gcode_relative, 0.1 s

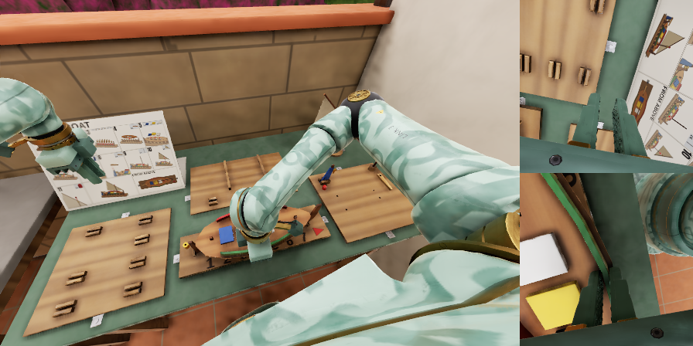R 279 -88 83, -1 0 -100, -98 22 1, 10. L 601 254 200, 0 0 -100, 99 -16 0, 16. Base. Head -24 49. Camera 135 -31 567, 60 -27 -75, -41 -91 0

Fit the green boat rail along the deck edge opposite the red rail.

T1 G91 G1 X0.0 Y0.0 Z0.0 A0.0 B0.0 C0.0 S17.0
